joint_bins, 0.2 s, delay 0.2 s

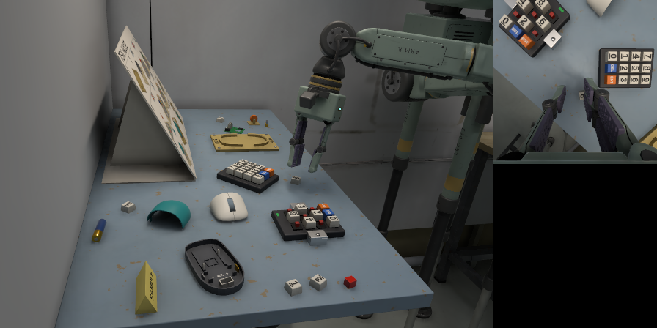R joints -100 105 79 116 84 87 -68, 595 307 65, 18 16 -97, 76 -65 3, 30. Torso joints 574. Base. Camera 843 1054 396, -15 -90 -41, -99 13 7

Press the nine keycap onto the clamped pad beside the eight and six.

134 126 133 120 122 132 128 64 128 128 128 128
